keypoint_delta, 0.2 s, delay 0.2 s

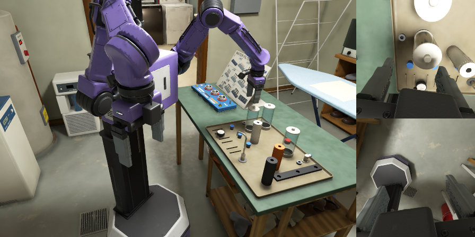R -81 320 413, 0 100 0, -58 0 -82, 94. L 383 539 1105, 0 100 1, 15 1 -99, 70. Base. Camera 736, 0 51 86, 100 1 0

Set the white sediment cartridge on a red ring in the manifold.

R500500500 L504514394499500497499501497 B500500500
